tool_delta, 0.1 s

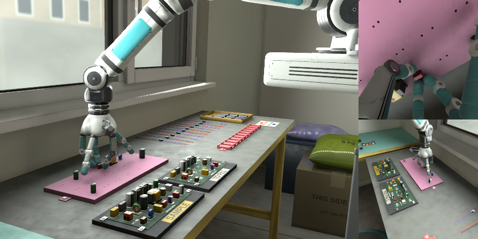R -225 332 1030, 0 100 0, -90 0 43, 19, tips 0 -18 147, 113 -37 129, 10 14 147, -10 14 147, -113 -37 129. Camera 348, 1 18 98, 100 -3 0

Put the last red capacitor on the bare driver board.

R500500500500500500492t500505500i500500500m497496500r502496500l500500501
